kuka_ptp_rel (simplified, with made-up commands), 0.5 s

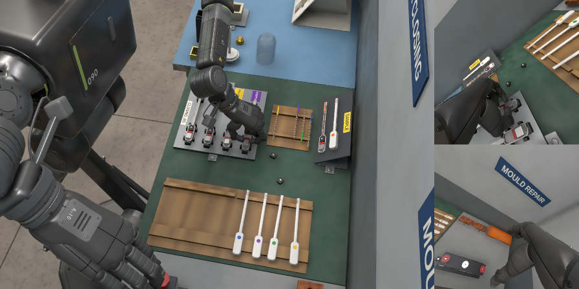R joints 40 112 -10 125 105 -73 31, 311 -383 494, 0 0 -100, 100 0 0, 96, tips 15 -12 123, 21 106 124, 4 106 125, -13 107 122, -28 104 102. L joints 32 53 -86 122 -1 -75 97, 313 203 25, 0 0 -100, -98 -19 0, 3, tips 18 -33 106, 19 -58 108, 6 -45 64, -10 -41 58, -21 -41 52. Torso joints 380. Base. Camera 532 -590 1102, -22 56 -80, 93 36 0

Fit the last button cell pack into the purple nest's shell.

L: PTP_REL {A1 -0.44, A2 -0.39, A3 -0.08, A4 -1.14, A5 -0.54, A6 0.76, A7 0.25}
L: GRIP(0.6)
L: SET_thumb({thumb_x -0.5, thumb_y 2.7, thumb_z 1.1})
L: SET_index({index_x -0.7, index_y -3.8, index_z 1.3})
L: SET_ring({ring_x 0.0, ring_y -0.9, ring_z 0.3})
